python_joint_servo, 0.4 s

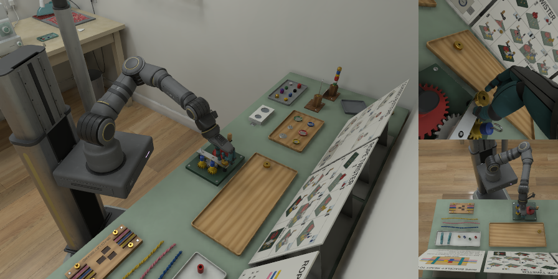R joints -81 65 -93 116 75 45 -13, 509 51 66, 1 1 -100, 91 -41 1, 22, tips 13 15 104, 13 63 105, 5 36 62. Torso joints 427. Base. Camera 629 -724 826, -17 74 -65, 97 23 0
arm.servo_j([-1.413, 1.126, -1.626, 2.021, 1.304, 0.790, -0.232])
arm.gripper.move(0.022)
arm.move_thumb(0.013, 0.015, 0.104)
arm.move_index(0.013, 0.063, 0.105)
arm.move_middle(0.005, 0.036, 0.062)
torso.move(0.427)
base.move(0.000, 0.000, 0.000)

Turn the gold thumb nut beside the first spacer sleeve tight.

arm.servo_j([-1.353, 1.135, -1.596, 1.957, 1.296, 0.797, -0.215])
arm.gripper.move(0.021)
arm.move_thumb(0.013, 0.016, 0.104)
arm.move_middle(0.005, 0.036, 0.061)
